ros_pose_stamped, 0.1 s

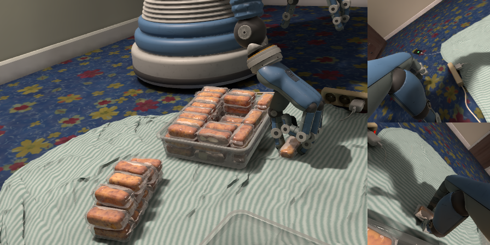R 557 -563 29, -8 -17 -98, 100 -7 -7, 14, tips 27 48 198, 28 105 200, 11 70 119, -19 64 106. L 498 -96 240, 0 0 -100, -100 0 0, 154, tips 26 17 196, 37 -167 198, 7 -168 200, -22 -169 194. Camera 761 -1420 546, -47 76 -45, 87 48 -9
right_pose: {position: {x: 0.5572, y: -0.5626, z: 0.0291}, orientation: {x: 0.727, y: 0.681, z: -0.086, w: 0.036}}
right_gripper: {position: 0.0139}
right_thumb: {thumb_x: 0.0265, thumb_y: 0.0477, thumb_z: 0.1979}
right_index: {index_x: 0.0280, index_y: 0.1052, index_z: 0.1998}
right_middle: {middle_x: 0.0110, middle_y: 0.0698, middle_z: 0.1194}
right_ring: {ring_x: -0.0186, ring_y: 0.0645, ring_z: 0.1063}
left_pose: {position: {x: 0.4981, y: -0.0962, z: 0.2405}, orientation: {x: 0.707, y: -0.707, z: -0.001, w: 0.000}}
left_gripper: {position: 0.1536}
left_thumb: {thumb_x: 0.0264, thumb_y: 0.0173, thumb_z: 0.1964}
left_index: {index_x: 0.0371, index_y: -0.1671, index_z: 0.1985}
left_middle: {middle_x: 0.0071, middle_y: -0.1677, middle_z: 0.1996}
left_ring: {ring_x: -0.0221, ring_y: -0.1685, ring_z: 0.1937}

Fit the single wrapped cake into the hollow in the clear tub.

right_pose: {position: {x: 0.5552, y: -0.5622, z: 0.0318}, orientation: {x: 0.726, y: 0.681, z: -0.089, w: 0.034}}
right_gripper: {position: 0.0072}
right_thumb: {thumb_x: 0.0266, thumb_y: 0.0510, thumb_z: 0.1972}
right_index: {index_x: 0.0285, index_y: 0.1004, index_z: 0.1992}
right_middle: {middle_x: 0.0110, middle_y: 0.0688, middle_z: 0.1141}
right_ring: {ring_x: -0.0186, ring_y: 0.0646, ring_z: 0.1010}
left_pose: {position: {x: 0.4980, y: -0.0961, z: 0.2406}, orientation: {x: 0.707, y: -0.707, z: -0.001, w: 0.000}}
